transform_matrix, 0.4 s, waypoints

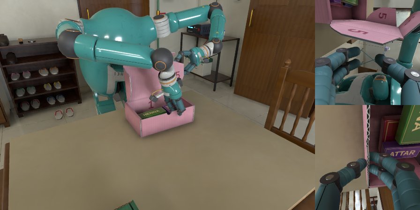R 577 35 85, -10 37 -92, -99 -3 10, 1, tips 0 -9 146, 12 9 147, -12 8 148. L 375 156 186, -1 -95 -31, -1 -31 95, 24, tips 0 21 145, 12 -20 146, -12 -20 147. Base. Camera 1155 -372 475, -78 43 -46, 48 88 0
right matrix: -0.006 -0.995 -0.104 0.577 -0.928 -0.033 0.370 0.035 -0.372 0.099 -0.923 0.085; gripper: 0.001; thumb: 0.000 -0.009 0.146; index: 0.012 0.009 0.147; middle: -0.012 0.008 0.148
left matrix: 1.000 -0.010 -0.009 0.375 -0.012 -0.309 -0.951 0.156 0.007 0.951 -0.309 0.186; gripper: 0.024; thumb: 0.000 0.021 0.145; index: 0.012 -0.020 0.146; middle: -0.012 -0.020 0.147
base: 0.000 0.000 0.000

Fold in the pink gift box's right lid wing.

right matrix: -0.006 -0.995 -0.104 0.576 -0.928 -0.033 0.370 0.036 -0.372 0.099 -0.923 0.072; gripper: 0.000; thumb: 0.000 0.012 0.134; index: 0.012 -0.007 0.139; middle: -0.012 -0.011 0.139
left matrix: 1.000 -0.009 -0.004 0.396 -0.006 -0.309 -0.951 0.154 0.007 0.951 -0.309 0.188; gripper: 0.023
